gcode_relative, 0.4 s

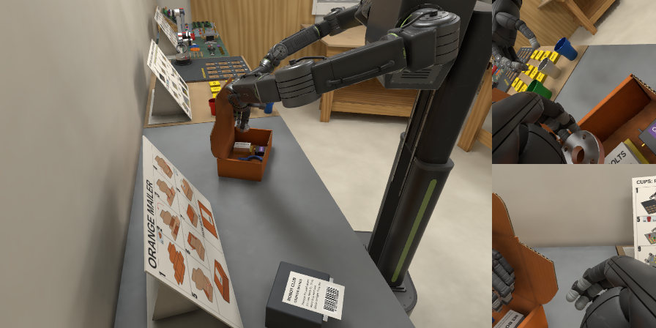R 496 -228 973, -3 71 -71, 100 4 0, 33, tips 12 17 105, 18 62 105, 3 62 105, -11 63 102, -24 65 92. L 518 -58 914, 9 0 -100, 7 100 0, 44, tips 11 -10 105, 18 -67 105, 3 -67 105, -10 -61 103, -23 -62 92. Base. Camera 428 978 1463, 7 -82 -57, -100 -8 -1

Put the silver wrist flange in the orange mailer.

T1 G91 G1 X-0.2 Y0.7 Z0.2 A0.0 B0.0 C0.0 S33.3
T2 G91 G1 X-0.1 Y0.5 Z-49.8 A0.0 B0.0 C0.0 S29.7
T2 M100 (thumb) 1.0 2.0 0.0
T2 M100 (index) 0.2 -1.0 0.4
